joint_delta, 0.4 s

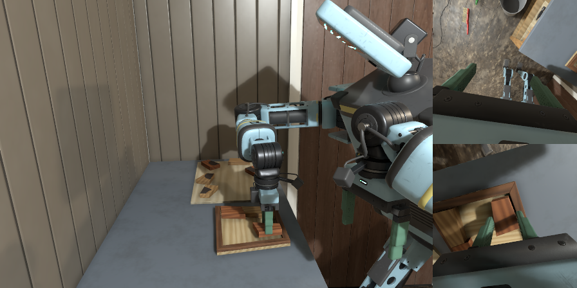R joints 113 33 -96 115 -95 84 -81, 425 -111 53, -1 0 -100, 29 96 0, 46. L joints 103 49 -55 130 99 -115 81, 374 217 204, 0 0 -100, 0 -100 0, 110. Torso joints 407. Base. Camera 784 650 545, -26 -92 -28, -96 29 -4

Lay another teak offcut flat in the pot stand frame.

R500498484498493485502490 L501500500500501499501500 B500500500
